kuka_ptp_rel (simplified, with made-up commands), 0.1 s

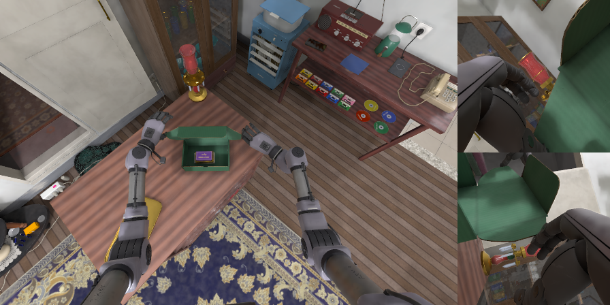R joints 10 7 73 99 -44 -137, 594 -137 152, 83 23 -50, 12 81 57, 49, tips 15 14 124, 23 77 125, 5 79 125, -14 79 122, -35 80 109. L joints 15 8 77 69 -26 -67, 656 230 189, 64 -20 -74, -66 33 -67, 66, tips 13 -6 124, 24 -87 126, 5 -87 126, -14 -87 122, -37 -87 110. Torso joints 688. Base. Camera 216 -5 925, 36 -3 -93, -9 -100 0

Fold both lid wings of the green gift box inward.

R: PTP_REL {A1 -0.71, A2 -0.14, A3 0.73, A4 0.28, A5 -0.72, A6 0.01}
R: GRIP(50.5)
R: SET_index({index_x 0.0, index_y 1.9, index_z 0.0})
L: PTP_REL {A1 -0.24, A2 0.02, A3 0.87, A4 -2.69, A5 -2.40, A6 5.20}
L: GRIP(64.5)
L: SET_thumb({thumb_x 0.9, thumb_y -1.0, thumb_z 0.8})
